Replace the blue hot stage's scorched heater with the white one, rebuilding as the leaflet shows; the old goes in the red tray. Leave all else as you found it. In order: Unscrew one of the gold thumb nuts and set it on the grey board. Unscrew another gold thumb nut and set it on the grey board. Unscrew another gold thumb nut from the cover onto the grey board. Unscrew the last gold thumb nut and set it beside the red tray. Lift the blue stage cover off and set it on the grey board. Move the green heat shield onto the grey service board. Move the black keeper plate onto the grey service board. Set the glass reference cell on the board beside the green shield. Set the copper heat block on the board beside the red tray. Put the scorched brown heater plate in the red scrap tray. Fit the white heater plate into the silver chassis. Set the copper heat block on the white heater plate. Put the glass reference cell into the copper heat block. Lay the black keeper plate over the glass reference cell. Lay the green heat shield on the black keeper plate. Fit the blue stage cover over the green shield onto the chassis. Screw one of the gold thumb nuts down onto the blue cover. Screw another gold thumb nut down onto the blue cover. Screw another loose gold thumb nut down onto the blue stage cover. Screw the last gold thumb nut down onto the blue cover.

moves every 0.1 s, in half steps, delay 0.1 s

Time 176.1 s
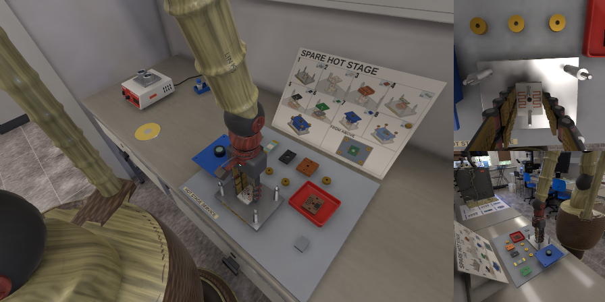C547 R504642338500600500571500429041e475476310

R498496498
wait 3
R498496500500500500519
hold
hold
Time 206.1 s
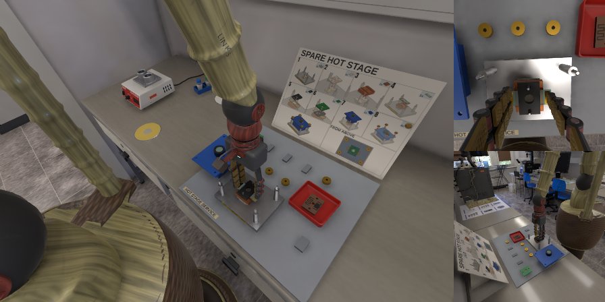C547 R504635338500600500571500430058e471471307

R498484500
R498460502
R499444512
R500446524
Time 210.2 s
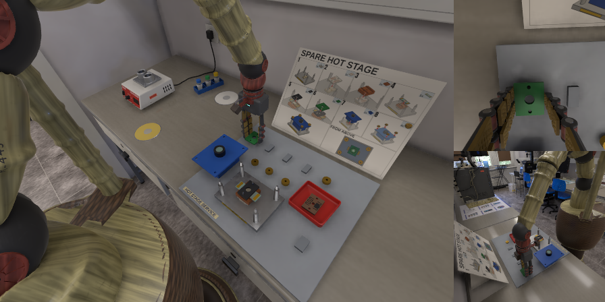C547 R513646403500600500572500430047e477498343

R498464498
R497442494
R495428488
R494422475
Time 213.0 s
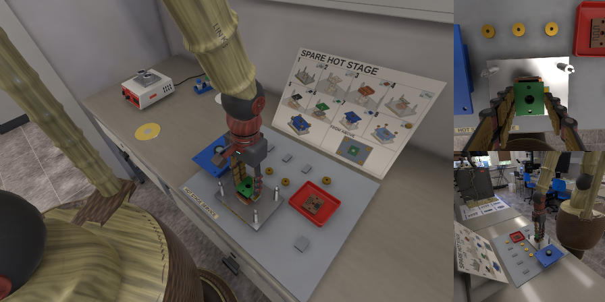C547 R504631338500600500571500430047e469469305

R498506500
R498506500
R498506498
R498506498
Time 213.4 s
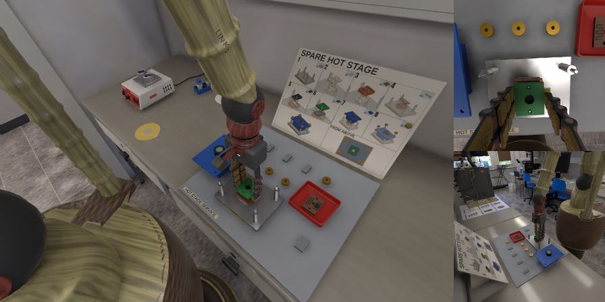C547 R504633338500600499571500430047e470470306

hold
hold
R498496498
hold
hold
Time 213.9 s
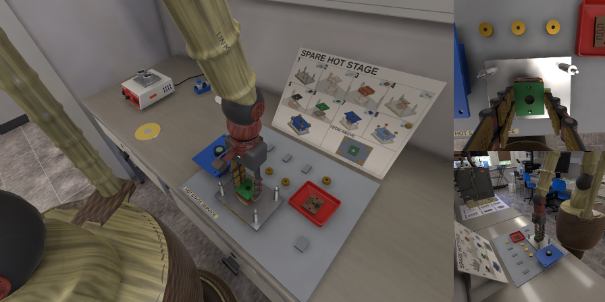C547 R504634338500600500571500430047e471471306

hold
R498496498500500500511
hold
hold
hold
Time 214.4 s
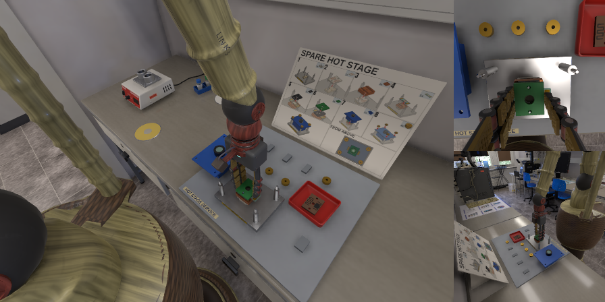C547 R504634338500600500571500430047e471471306

hold
R498498500
R498490502
R496468502
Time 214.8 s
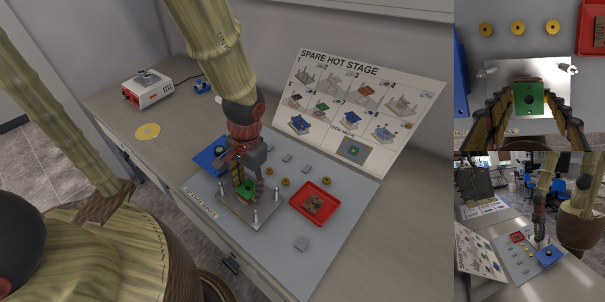C547 R504634338500600500571500430058e471471306

R494450505
R489446515
R480456528
R472470548
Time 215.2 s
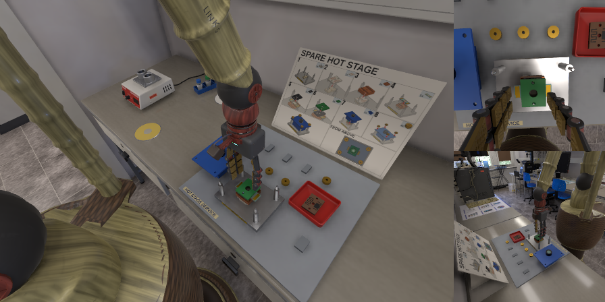C547 R503624341500600500571500430058e466466303

R463484563
R453492578
R449496586
R446496588
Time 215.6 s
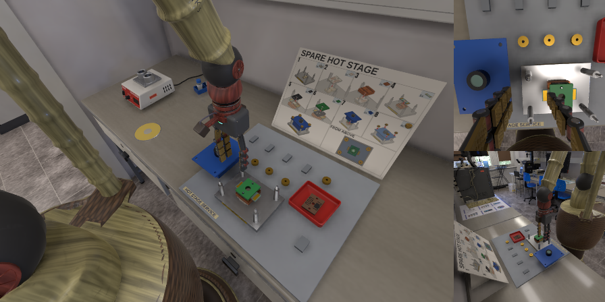C547 R494622356500600499571499430058e460465308

R451496580
R458498567
R470502550
R482510529504500500500
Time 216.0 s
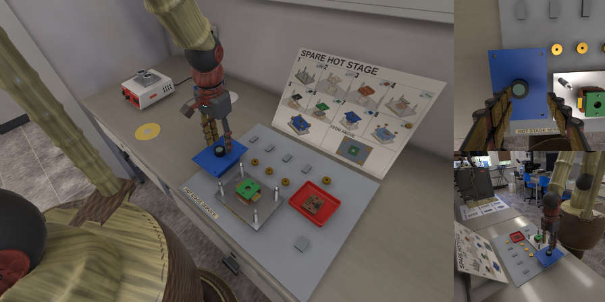C547 R484622372500600499571499430058e456468317

R491514511
R496506502
R498498500
hold
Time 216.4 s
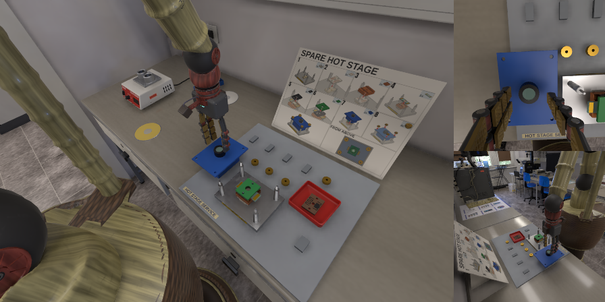C547 R483624375500600500571500430058e456470320

hold
R498514500500500500490
R498530500
R498538500
R498532498
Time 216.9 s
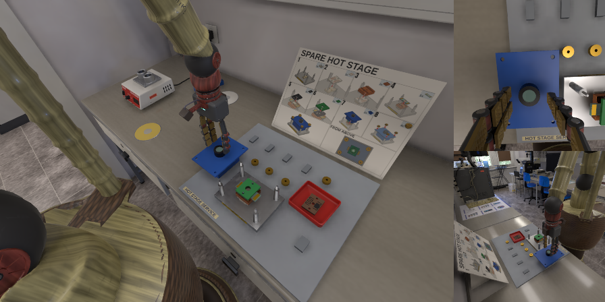C547 R483628375500600500571500430057e457472322

R496516498
R496502498
hold
hold
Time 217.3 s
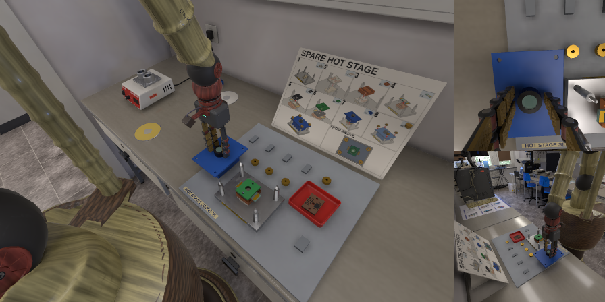C547 R483633375500600500571500430048e458474325

R500496500500500500481
hold
hold
hold
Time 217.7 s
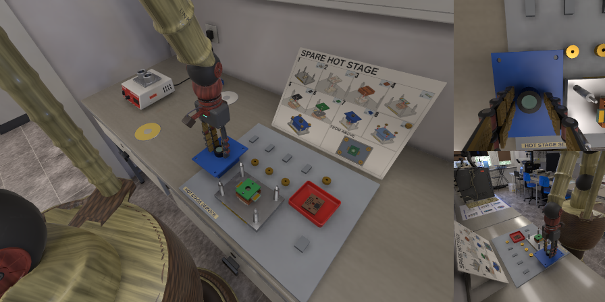C547 R483633375500600500571500430048e458475325

R496496498
hold
hold
hold
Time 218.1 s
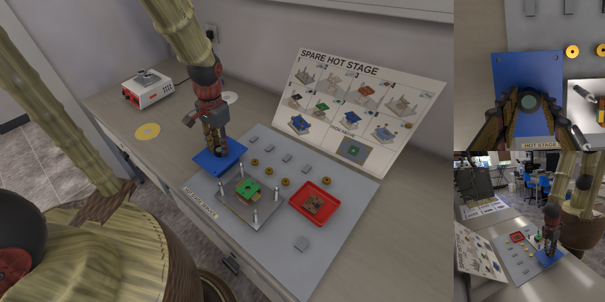C547 R483633375500600500571500430036e458474325

R496494498
R496480500500500500504
R498462500
R500436498
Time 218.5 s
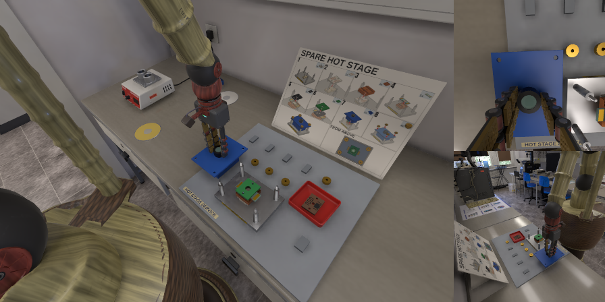C547 R483632375500600500571500430036e458474324

R501418492
R505410484
R512418475500496500500
R517440465500470500500
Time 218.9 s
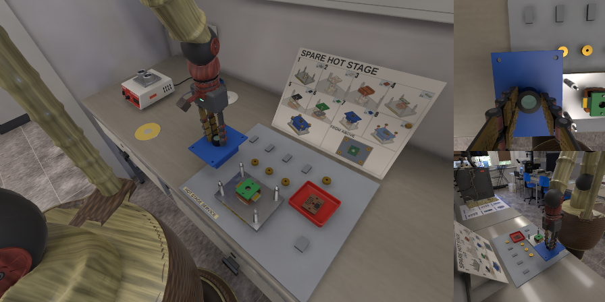C547 R484616374500600500571500430036e454465315

R521460462500444500500
R524476454498426500500
R529484446498420498500
R531490438498418498500
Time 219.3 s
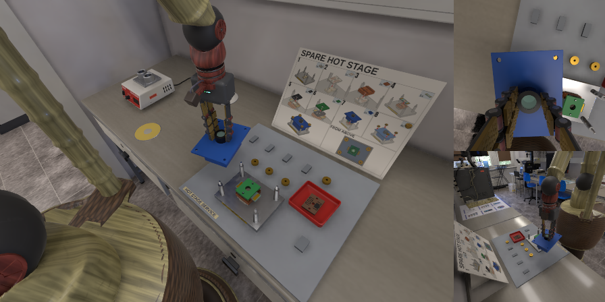C547 R488608366499600500592501460036e453460305

R534492433500416498500
R536494429500416500500
R536494429498418500500
R534496435498420498500
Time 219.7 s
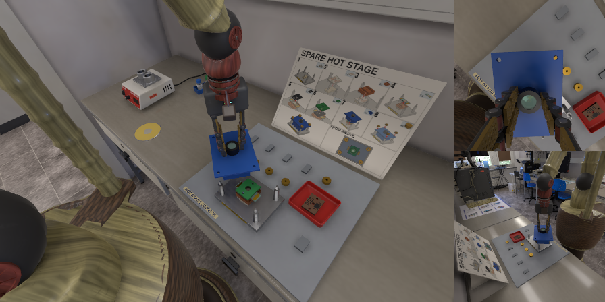C547 R496607352500600501598500522036e454458298

R529498444498428498500
R519504459498448498500
R512510475498472498500
R505524488500488498500
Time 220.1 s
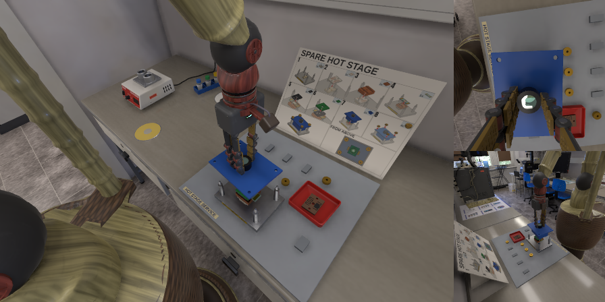C547 R503608340500600500574500567036e456457293

R500530496
R498520498500500500500
hold
hold
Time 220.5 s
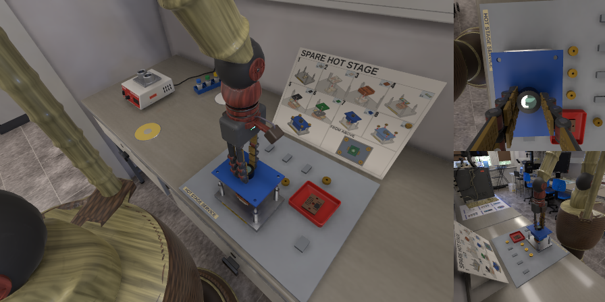C547 R504614338500600500570500571036e459460296

hold
hold
R498498500
R498504500500498500500
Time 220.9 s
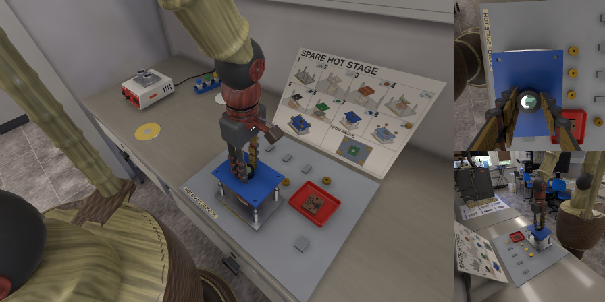C547 R504614338500600500570500571036e459460296

R498506500
R498504500
R498504498
R496506498
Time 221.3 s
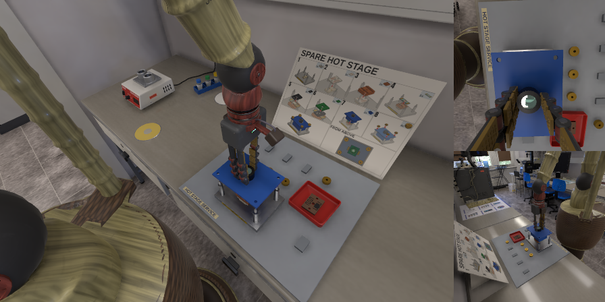C547 R504616339500600500570500572036e461461297

R496506498
R496504500
R498504500
R498504498
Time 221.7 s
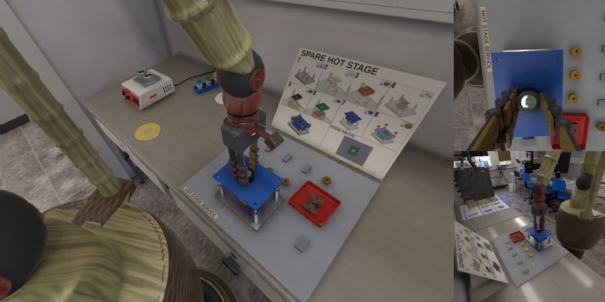C547 R504619338500600500570500572036e462462298

R498504498
R498504498
R498506498
R498506498
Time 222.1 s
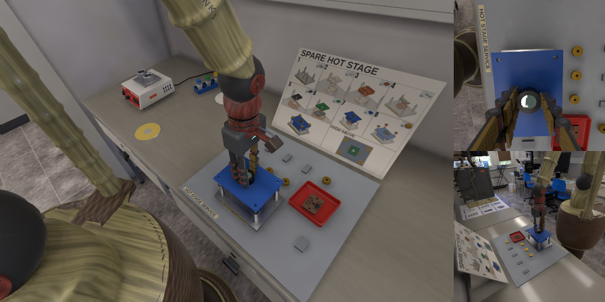C547 R504621338500600500570500572036e463463300

R498504500
R496504500
R496506498
R498506498
